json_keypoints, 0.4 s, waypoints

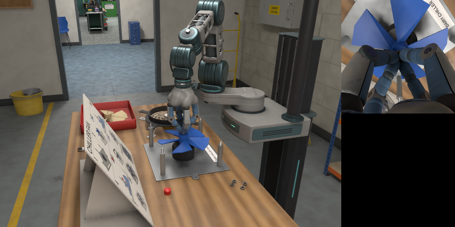R 433 195 126, 0 0 -100, 0 100 0, 7, tips 0 -12 156, 17 0 157, 0 15 156, -9 0 157. Base. Camera 723 1159 597, -23 -90 -38, -97 25 -1
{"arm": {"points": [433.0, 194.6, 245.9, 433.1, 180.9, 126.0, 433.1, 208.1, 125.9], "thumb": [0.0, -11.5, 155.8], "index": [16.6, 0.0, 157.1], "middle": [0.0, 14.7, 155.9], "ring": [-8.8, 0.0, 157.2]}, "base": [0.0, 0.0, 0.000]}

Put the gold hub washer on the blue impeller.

{"arm": {"points": [433.3, 194.6, 237.9, 433.1, 184.5, 118.0, 433.1, 204.5, 117.9], "thumb": [0.0, -2.7, 151.2], "index": [-2.1, 0.0, 147.0], "middle": [0.0, 0.0, 148.0], "ring": [9.3, 0.0, 146.3]}, "base": [0.2, 0.0, 0.001]}
